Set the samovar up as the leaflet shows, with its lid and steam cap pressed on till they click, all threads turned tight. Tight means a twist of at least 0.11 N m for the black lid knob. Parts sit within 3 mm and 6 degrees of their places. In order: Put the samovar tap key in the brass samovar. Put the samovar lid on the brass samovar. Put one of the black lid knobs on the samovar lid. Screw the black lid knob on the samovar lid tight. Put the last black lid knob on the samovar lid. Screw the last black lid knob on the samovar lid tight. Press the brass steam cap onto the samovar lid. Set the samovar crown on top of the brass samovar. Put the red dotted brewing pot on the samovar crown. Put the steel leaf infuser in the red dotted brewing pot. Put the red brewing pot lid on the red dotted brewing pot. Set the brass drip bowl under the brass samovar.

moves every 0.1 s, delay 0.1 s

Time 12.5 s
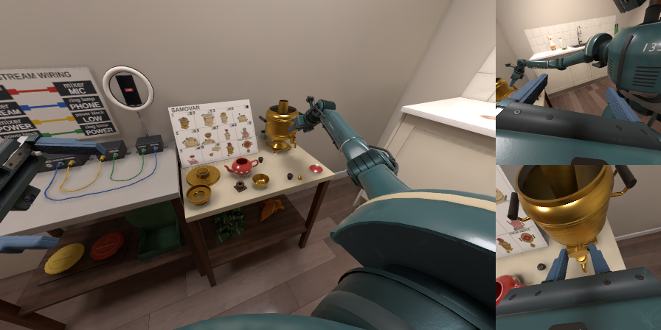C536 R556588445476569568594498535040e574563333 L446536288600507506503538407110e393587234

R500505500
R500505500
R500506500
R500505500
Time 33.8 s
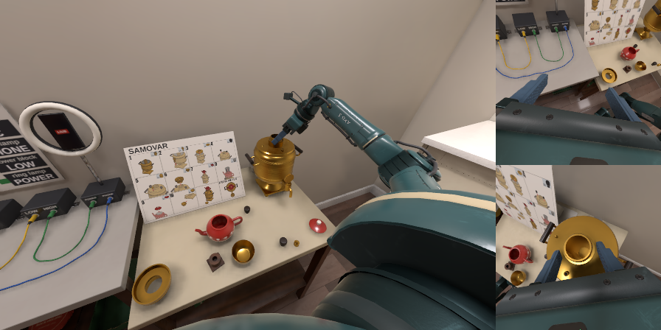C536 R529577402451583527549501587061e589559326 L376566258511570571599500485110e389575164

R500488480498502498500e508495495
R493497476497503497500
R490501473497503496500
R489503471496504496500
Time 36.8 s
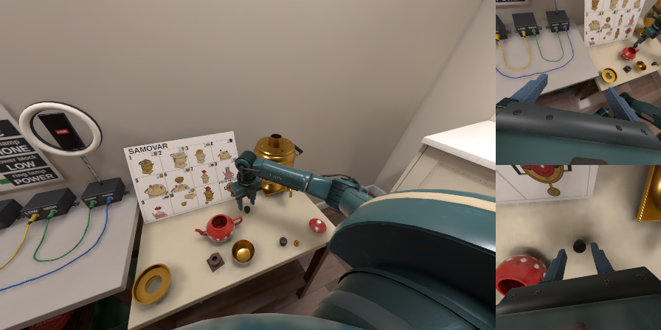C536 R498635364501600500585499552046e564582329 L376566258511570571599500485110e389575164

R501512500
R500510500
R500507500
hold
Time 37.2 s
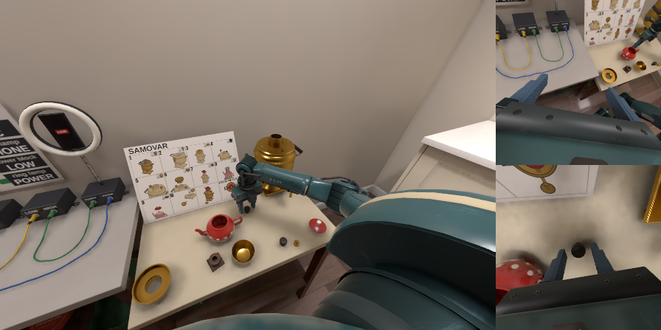C536 R498640364501600500585499552046e564583328 L376566258511570571599500485110e389575164

hold
R500500501500500500492
hold
R500500500500500500492
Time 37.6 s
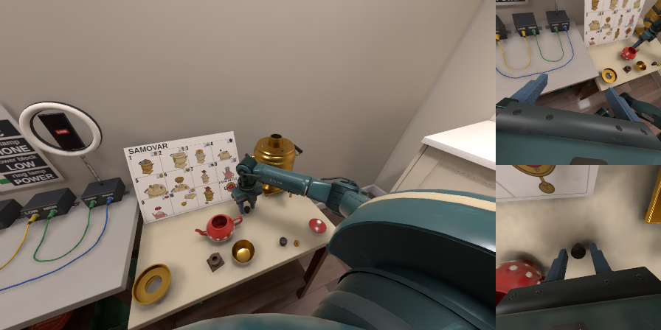C536 R498640364501600500585499552038e564583328 L376566258511570571599500485110e389575164

R500500500500500500492
R500500500500500500492
R500500500500500500492
R500500500500500500492
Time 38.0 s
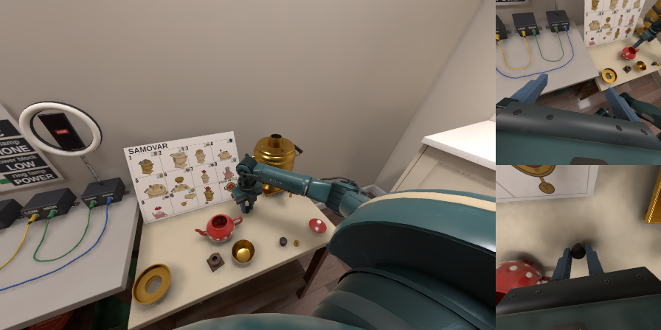C536 R498640364501600500585499552026e564583328 L376566258511570571599500485110e389575164

hold
R500500500500500500492
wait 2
R500489500
R501478500500499500500
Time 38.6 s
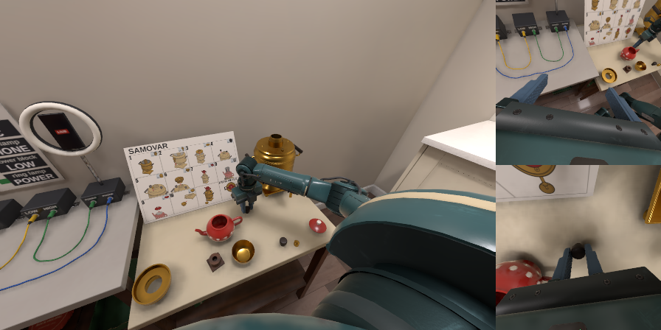C536 R498640364501600500585499552025e564583328 L376566258511570571599500485110e389575164

R502470502500491500500
R504467503500481499500
R505465505500473500500
R506465505499469500500
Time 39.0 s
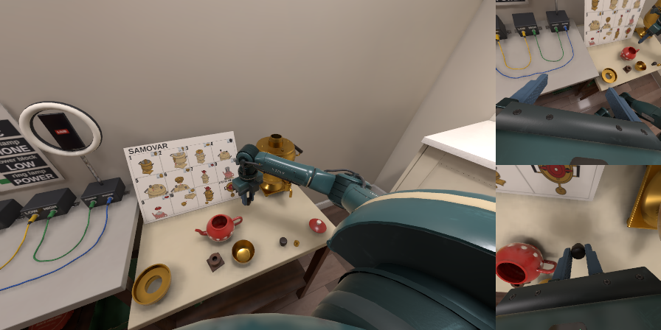C536 R499627365501600500574499567025e565579330 L376566258511570571599500485110e389575164

R507466505499468500500
R506467505500469500500
R506466505500469500500
R506466506500468500500e503479507
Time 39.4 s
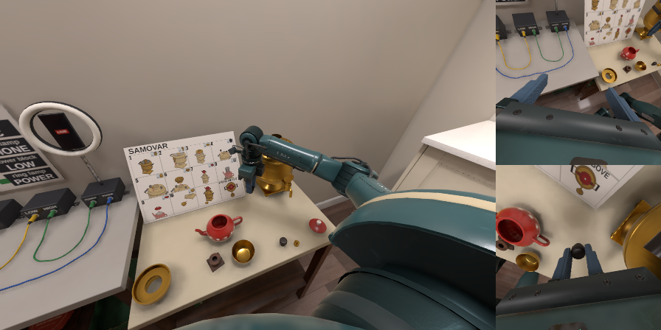C536 R502612367501600500536500593025e567571333 L376566258511570571599500485110e389575164

R507465506500467500500e503476507
R507465507500467500500e503473507
R506467508500466500500e504471506
R507471510500466500500e502474505
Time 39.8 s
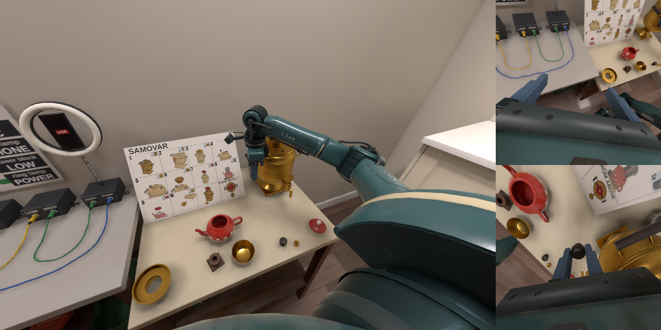C536 R505597370501600500487500599025e569561336 L376566258511570571599500485110e389575164

R507474512500466500500e499480504
R507477514500467500500e498480504
R506481517500467500500e497484503
R506483519500466500500e494489503
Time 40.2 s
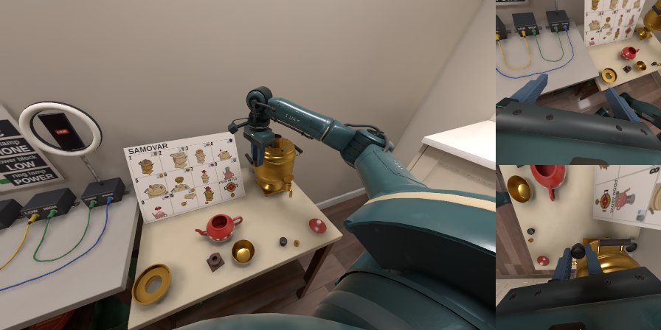C536 R508586376501600500441501581025e569551338 L376566258511570571599500485110e389575164

R506486520500466500500e493491503
R506488521500467500500
R506489520500469500500
R505490518501471500500e494486503
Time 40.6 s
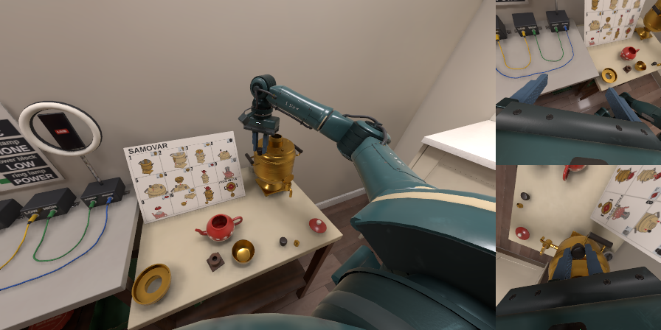C536 R510580384501600499410501544025e566547339 L376565258511570571599500485110e389575164

R505491518501472500500e495486502
R505490518501473500500
R505490518500472500500
R505490518500471500500
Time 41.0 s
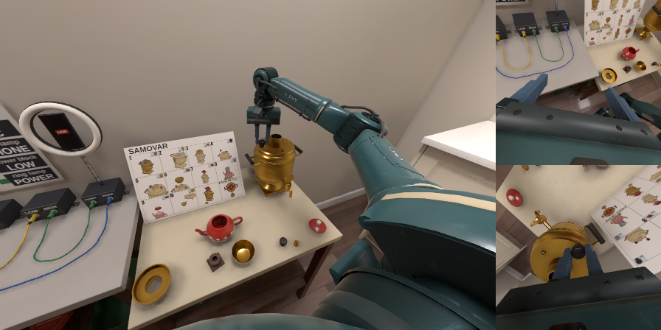C536 R513576392501600500400501504025e563542340 L376566258511570571599500485110e389575164

R504493516501475500500
R504498512501481500500
R502503507500489500500
R501506502
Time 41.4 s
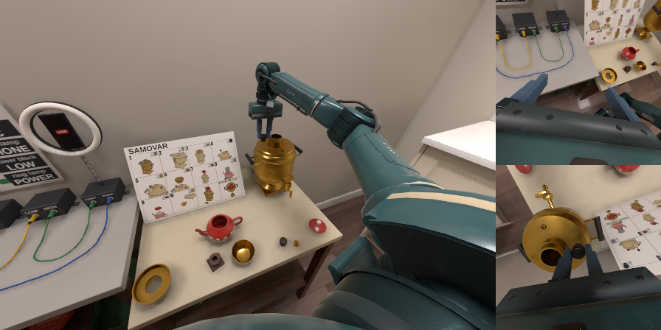C536 R514574398501600500404501471025e559539341 L376566258511570571599500485110e389575164

R500507500
R500504500
R500502500
hold
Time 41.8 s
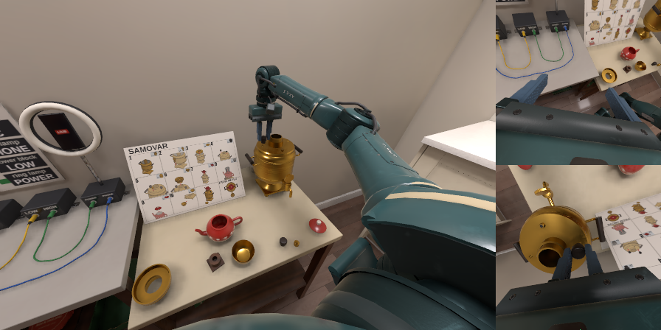C536 R514576398501600499405501470025e558540341 L376566258511570571599500485110e389575164

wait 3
R499501500
R497502499
R497503498501500499500
R498504499
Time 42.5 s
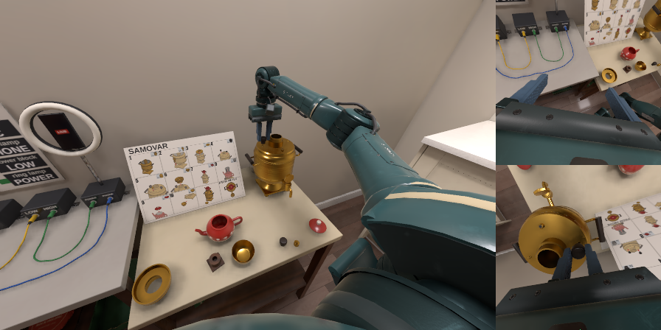C536 R514577398501600499405501470025e558540341 L376566258511570571599500485110e389575164

R500505500500500500500
R500505500
R500505500
R500505500
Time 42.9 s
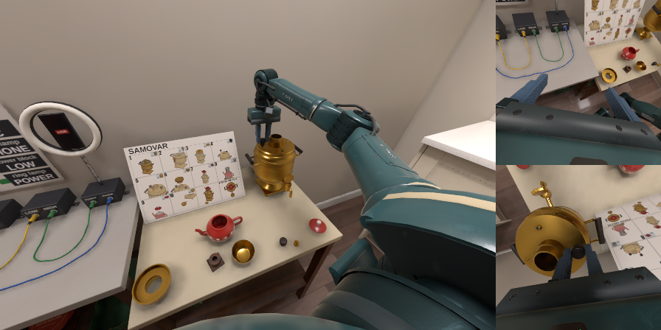C536 R513579398501600500405501470025e559541341 L376566258511570571599500485110e389575164

R500505500
hold
hold
R500502501500523500504
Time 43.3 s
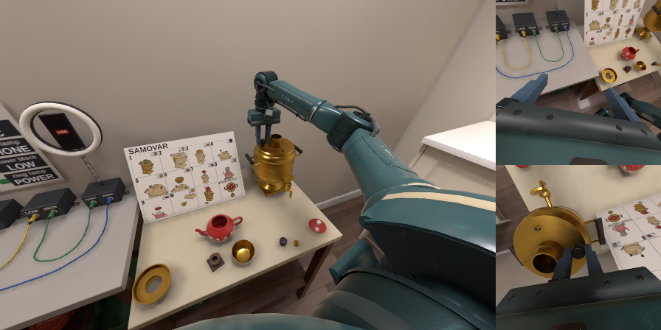C536 R513580398501600500405501470025e559542341 L376566258511570571599500485110e389575164

R500501501500547500500
R500501501500558500500
R500501501500559500500
R500501501500559500500
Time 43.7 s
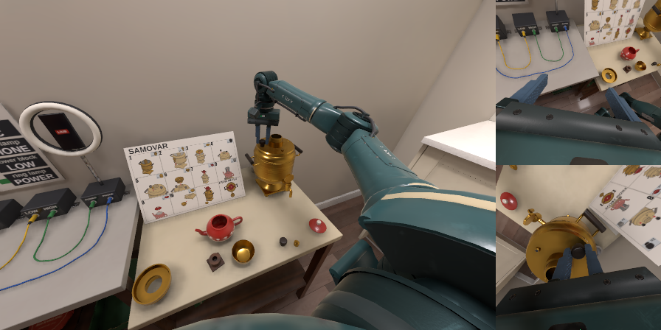C536 R513580398502600500406501534025e559542341 L376566258511570571599500485110e389575164

R500501501500558500500
R500501501501558500500
R500501501501559500500
R500501501500558500500
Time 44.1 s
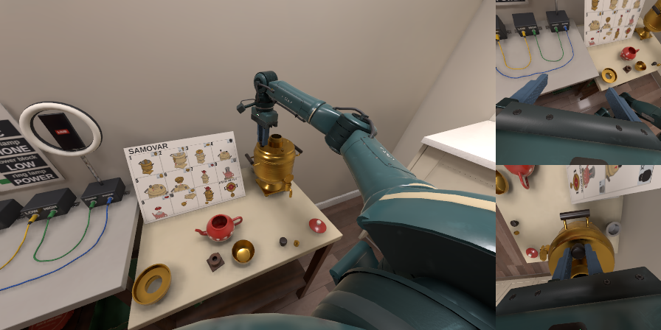C536 R513580398502600500464501593025e558543342 L376566258511570571599500485110e389575164

R500501501501558500500
R500501501501558500500
R500501501501558500500
R500501501501558500500
